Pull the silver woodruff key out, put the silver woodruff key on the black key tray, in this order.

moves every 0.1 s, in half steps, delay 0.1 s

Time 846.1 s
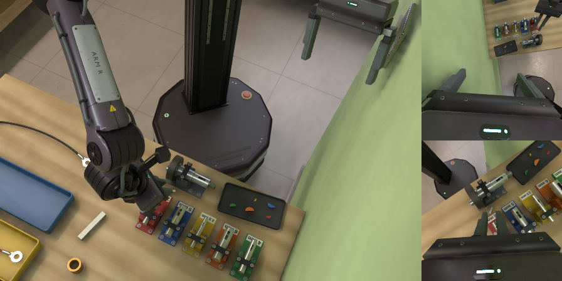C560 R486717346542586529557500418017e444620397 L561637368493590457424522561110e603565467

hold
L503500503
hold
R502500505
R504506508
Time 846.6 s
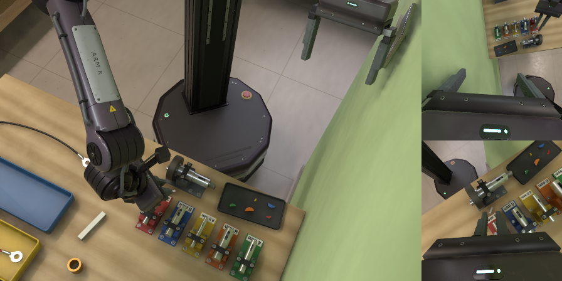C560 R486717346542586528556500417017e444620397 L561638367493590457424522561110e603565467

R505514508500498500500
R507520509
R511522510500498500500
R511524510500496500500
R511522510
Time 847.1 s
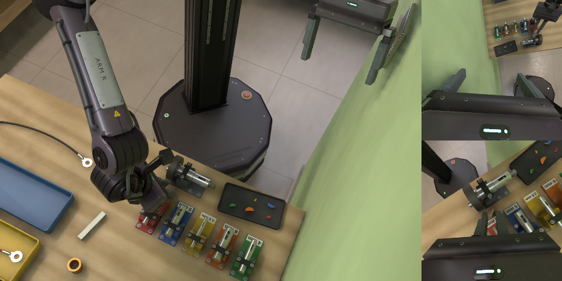C560 R488723348541586530558500419017e445623396 L561638367493590458424522561110e603565467

R509518510500498500500
R508512507
R506508506498498499500
R504504506
hold
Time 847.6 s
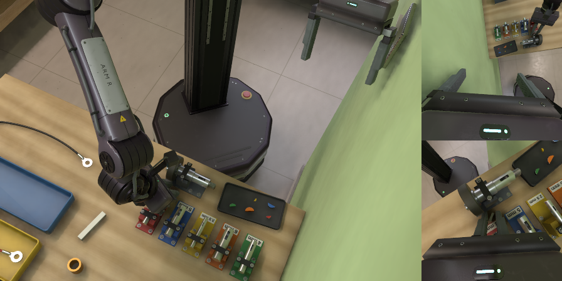C560 R489727349541586530560499420017e445625395 L561638368493590457424522561110e603565467

hold
hold
hold
R504502508502500501483
hold
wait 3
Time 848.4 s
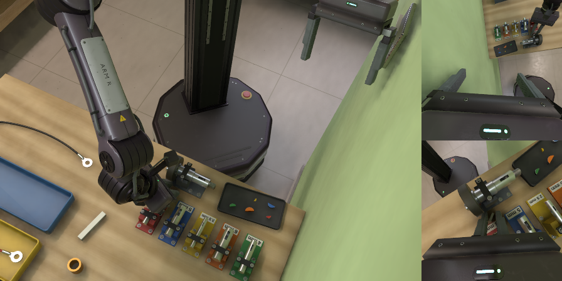C560 R490727349541586530560500420009e446625395 L561638368493590458424522561110e603565467

R502500505
hold
hold
R499488497500508500500
R496476492500516500500
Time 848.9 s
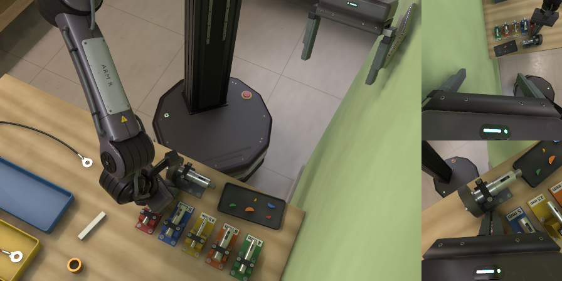C560 R490726349542586530558500418004e445625396 L561638367493590458424522561110e603565467

R500460489498520499500
R506448489498524499500
R517440493501526498500
R529444498501526498500
R530462500500520500500
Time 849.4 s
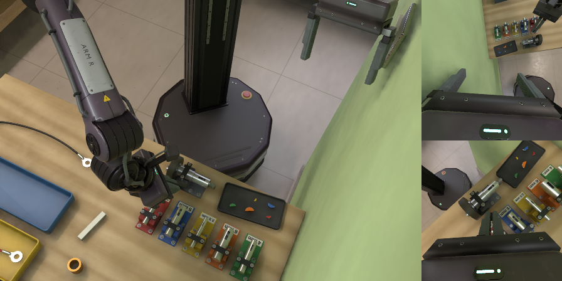C560 R492714346548586520540499408004e438622400 L561638368493590457424522561110e603565467

R523480500500512500500
R513492500
hold
hold
hold
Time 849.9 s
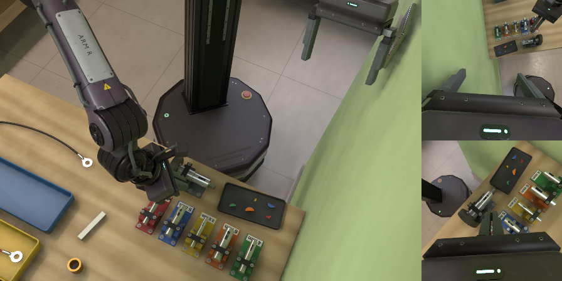C560 R496711345549586516532500405004e435621402 L561638367493590458424522561110e603565467

hold
hold
R518494504500508500500
R535492504500516500500
R556494503500522500500
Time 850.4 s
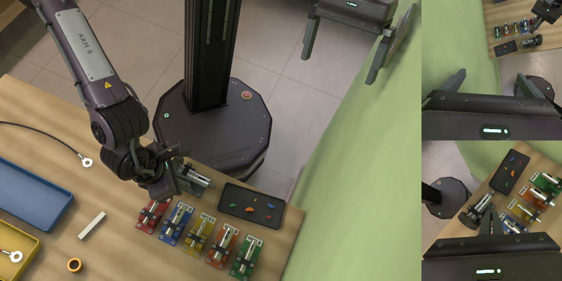C560 R499710346550586514527500404004e434622402 L561638367493590458424522561110e603565467

R573496503498524499500
R580500503498526499500
R580506503499526497500
R575516504501526498500
R569528504500526500500
